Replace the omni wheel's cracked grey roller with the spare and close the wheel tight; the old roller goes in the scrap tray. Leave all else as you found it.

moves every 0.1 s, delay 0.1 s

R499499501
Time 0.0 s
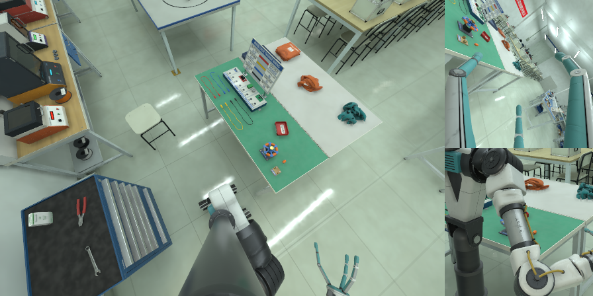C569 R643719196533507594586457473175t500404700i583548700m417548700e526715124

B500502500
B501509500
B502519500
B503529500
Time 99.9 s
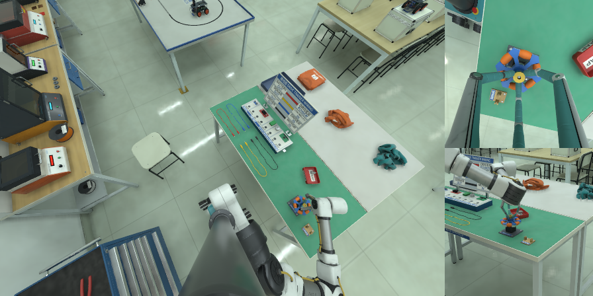C569 R636769250500600500597500523021t500484698i515509699m485508699e608700164

R499498501500572500500t500515495i477487490m523490491
R499498501500571500500
R499498502499571499500e489517505
R499498502499571499500
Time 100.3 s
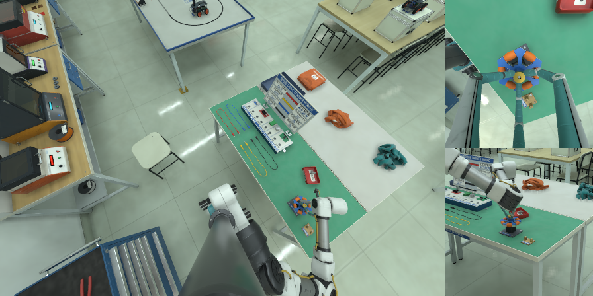C569 R636769250499600500589501454021t500484698i515509699m486508699e604707165

R499498501499571500500
R499498501500559500500
R499499501500538500500
hold
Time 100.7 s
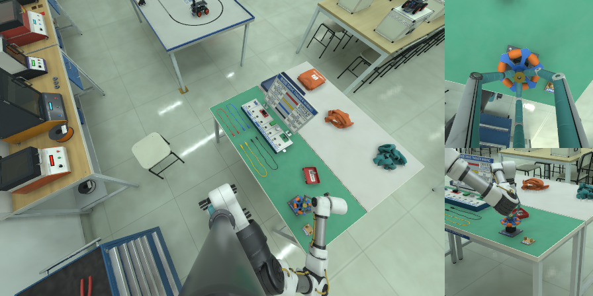C569 R636769250499600500524500403021t500484698i515509699m486509699e600713168

hold
hold
hold
R499498500500477499500t500511496i482491493m517491493
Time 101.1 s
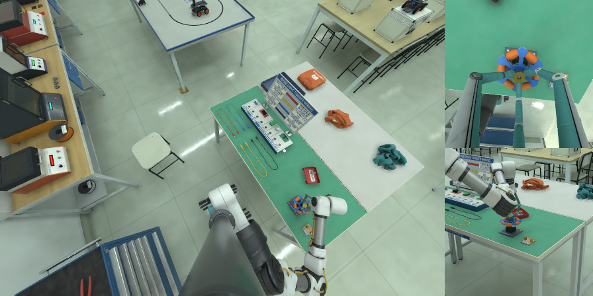C569 R637769250500600500515500401021t500484698i515509699m486509699e599715169

R499498500500455500500t500504499i494497498m506497498
R499498500500437500500t500499500i501500500m500501500e514477488
R499498500500431500500t500499500i502500500m500502500
R499498500501429500500t500498500i502500500m500502500
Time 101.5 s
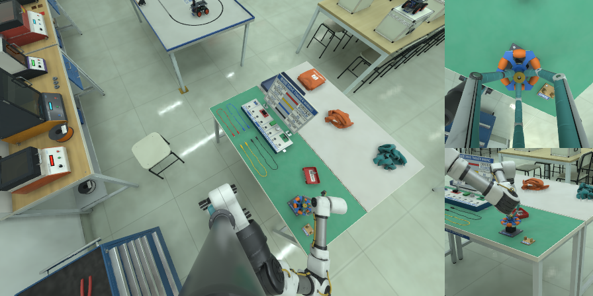C569 R637769250500600500559500420024t500482698i516511699m483509699e602711167

R499499500501429500500t500498500i502500500m500501500
R499499500500429500500t500498500i502500500m499501500
R499499501500429500500
R498499501500429500500
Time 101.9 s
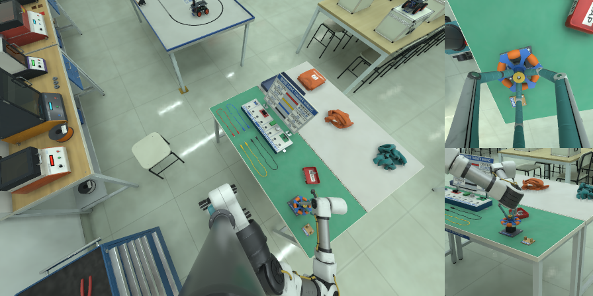C569 R637769250500600500597500478028t500480698i518511699m483510699e606705164

R498499501500429501500t500499500i501501500m498501500
R498499500500429500500t500498501i501501500m497501500e510481495
R499498500500429500500t500498501i501501500
R499499500500429500500t500498501
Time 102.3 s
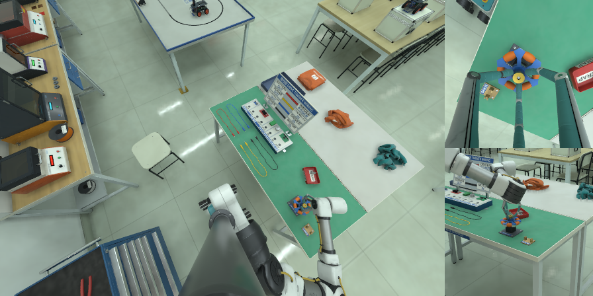C569 R637769250500600500583500555031t500479698i519511699m481511699e609699163

R499499500500429500500i501500500
R498499501500429500500
R499498501500429500500t500499500
R498498500500429500500
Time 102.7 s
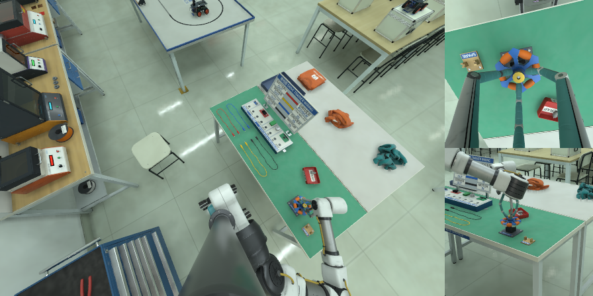C569 R637769250500600500507500600034t500477699i520512699m480512699e611694162

R499498500500429500500
R499499500500429500500
R499499501500429500500e506485498
R498499501500429500500
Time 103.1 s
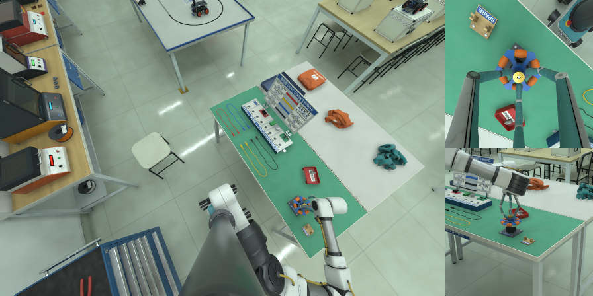C569 R637769250500600500440500580034t500476699i520512699m480512699e613690162

R499498501500429500500
R499498500500429500500
R499499500500429500500
R499499500500429500500
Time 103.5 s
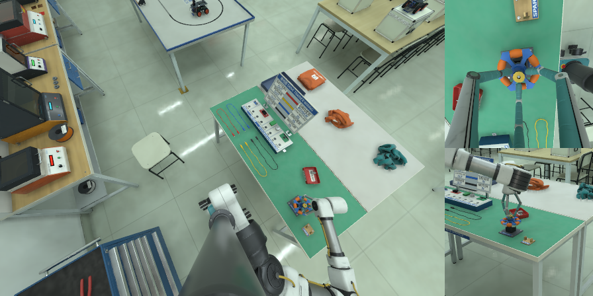C569 R637769250500600500400500502034t500476699i520512699m480512699e615686162

R498499500500429500500
R499499500500429500500
R498499500500433500500
R499499500500452500500e502490497
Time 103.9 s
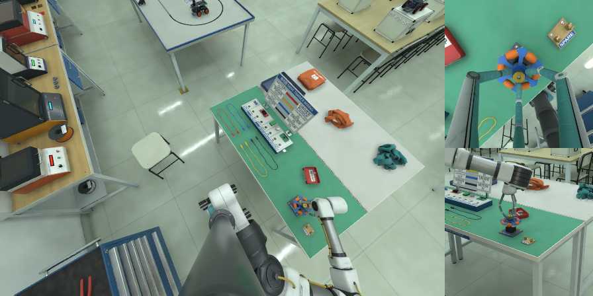C569 R636769250500600500430500429034t500476699i520512699m480512699e616683162

R499498501501473500500
hold
Rt500502500i498499500m502499500
R498499500t500508500i493496500m506496500
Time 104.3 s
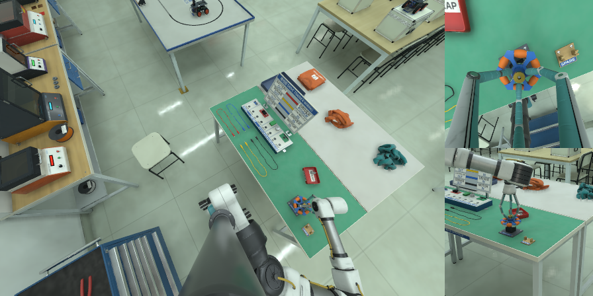C569 R637769250500600500457500410034t500476699i520512699m480512699e617681162

Rt500504500i499499500m501499500
Rt500505498i493496498m507496498
Rt500511496i485492495m515492495
Rt500516494i479488492m520488492
R498499501500504500500
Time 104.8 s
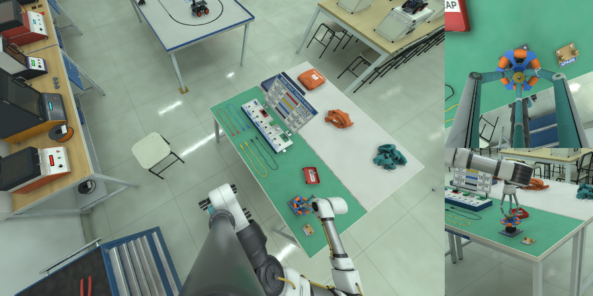C569 R637769250500600501457500410022t500482698i515508699m485508698e617681162

R498499501499523500500
R498499500499545500500
R498498500500562500500t500515496m518489493
R498498500500569499500t500516495i477491491m519487492
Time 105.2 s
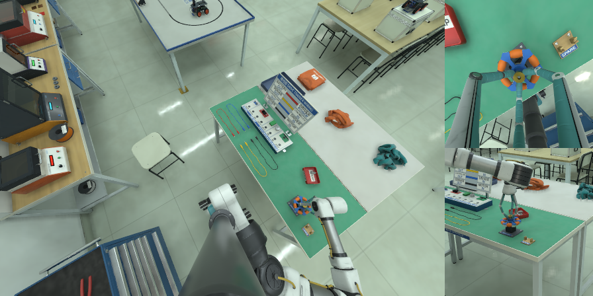C569 R636769250500600500439500421021t500483698i516506698m486509698e616682162

R498499500500570499500m519486492
R498499500499571500500t500517495i476492491m519485492
R499499501500571500500i476492491e497507499
R499499501500571500500
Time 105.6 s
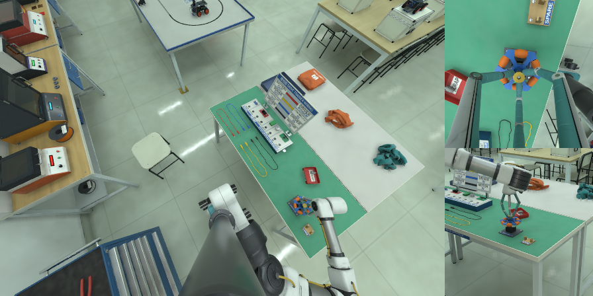C569 R636769250500600500400500497021t500483698i515507698m486508698e615685162

R498499501500571500500
R498499501500571500500
R498499501500572500500m521485490
R498499501500571500500
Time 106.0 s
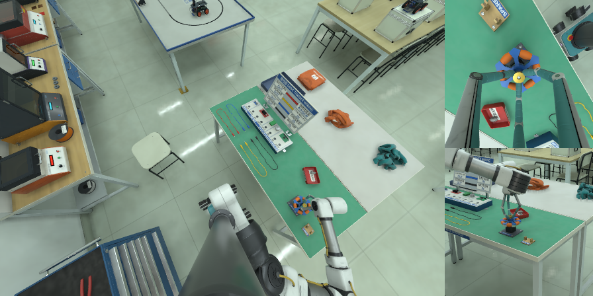C569 R637769250500600500429500571021t500483698i515507698m486508698e614688162

R498499501500571500500
R499499501500571500500
R499499501499572500500
R499499501500572500500
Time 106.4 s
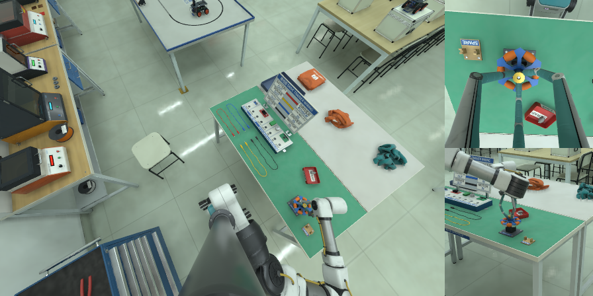C569 R636769250500600500492500600021t500483698i515507698m485508698e612693162

R499499501500571500500e494511500
R499499501500571500500
R499499501500571500500
R499499501500571500500
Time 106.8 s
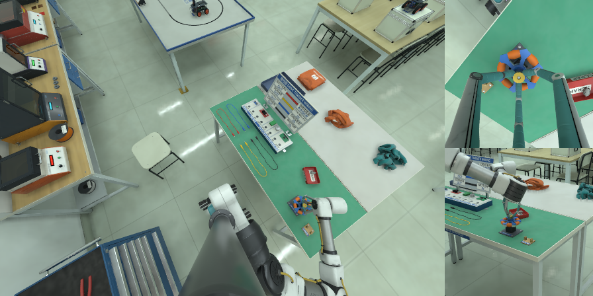C569 R637769250500600500567500574021t500483698i515507698m485508698e610697163

R498499501500571500500
R498499500500571500500i477492491
R499499500500572500500e491515503
R499499500499572500500
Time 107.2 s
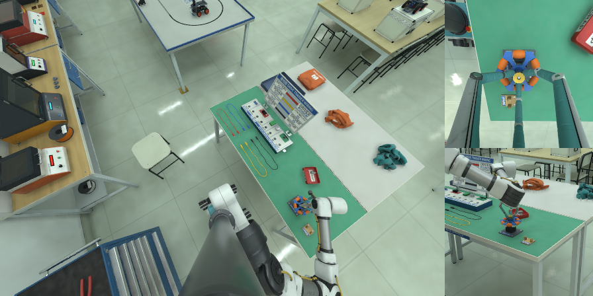C569 R637769250500600500600500502021t500483698i514508698m485508698e607703164

R499499500499571500500
R498499500499571500500
R498499500500571499500
R498499500500568499500e487519506
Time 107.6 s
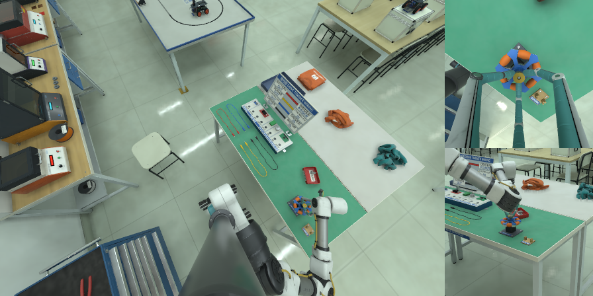C569 R637769250499600500570501429021t500483698i514508698m485508698e603709166

R498499500500549499500
hold
hold
hold
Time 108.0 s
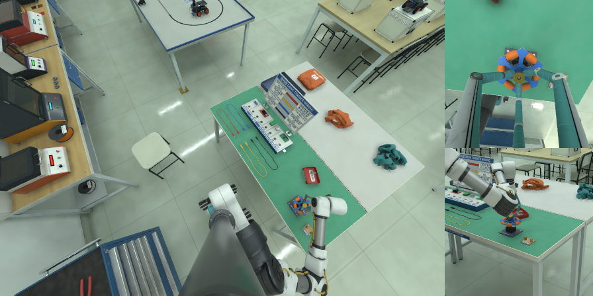C569 R637769250500600501516501401021t500484698i514508698m485509698e600714168

hold
R498499500500478500500t500512496i482493494m517488493
R498499500500455500500t500504499i494498498m506496498
R498498500500436500500t500499500i501500500m500501500
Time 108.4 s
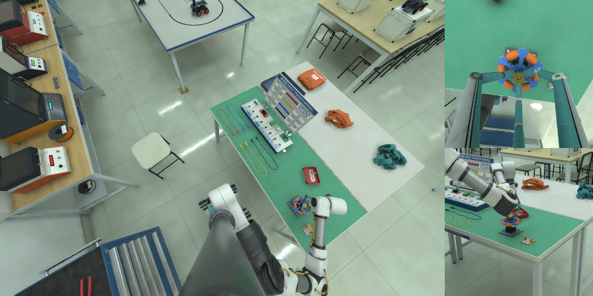C569 R637769250500600500518500402021t500483698i514508698m485508698e600714168

R498499500500430500500t500499500i502499500m500502500
R499499501500429500500t500498500i502498500m499503500e514477491
R499499501500429500500t500498500i502499500m499503500
R499498501500429500500t500498500m498502500
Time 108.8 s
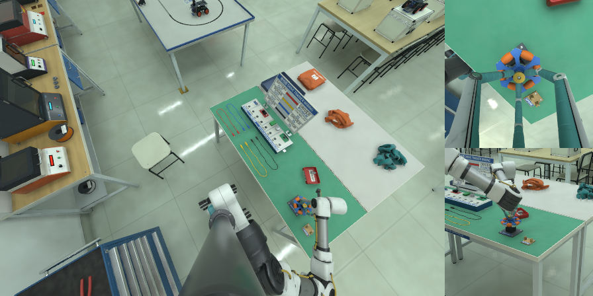C569 R637769250500600500586500449026t500481698i517510699m483509699e604707165

R499498500500429500500
R499498500500429500500t500498500i502501500
R499499500500429500500i502502500m499501500
R498499501500429500500t500498501m499501501
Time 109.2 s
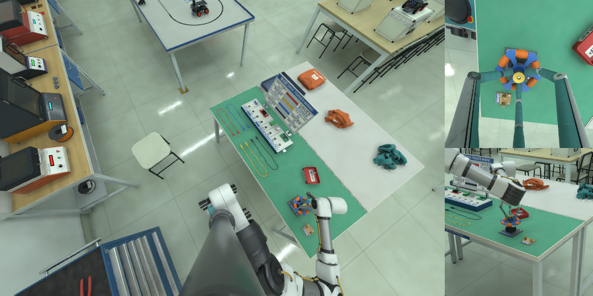C569 R637769250500600500599500517029t500479699i518510699m481511699e608701163

R499499501500429500500t500498501i501501501m499501501
R499498500500429500500e508482496
R499499500500429500500
R499498500500429500500
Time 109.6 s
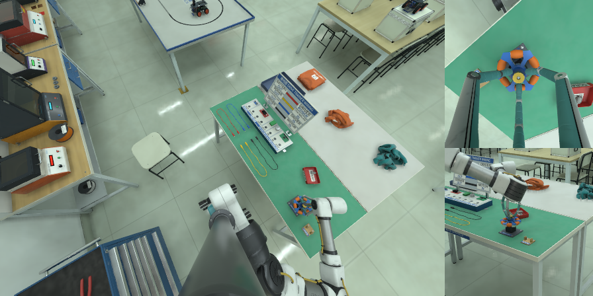C569 R637769250500600500555500583034t500477699i520512700m480512700e610696163

R498499501500429500500
R498499500500429500500
R499499500500429500500
R499499500500428500500
